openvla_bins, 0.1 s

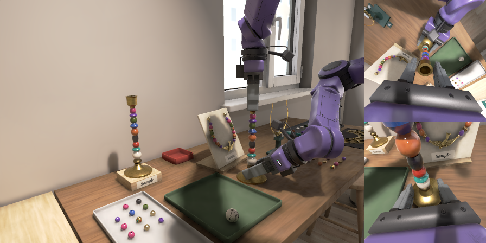R 212 146 706, -63 46 63, 61 -20 76, 61. L 201 -47 666, 4 98 21, -30 22 -93, 44. Base. Camera 332, -5 -98 -22

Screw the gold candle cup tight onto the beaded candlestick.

128 128 128 128 128 128 162 128 128 128 126 87 119 121 128 128 128
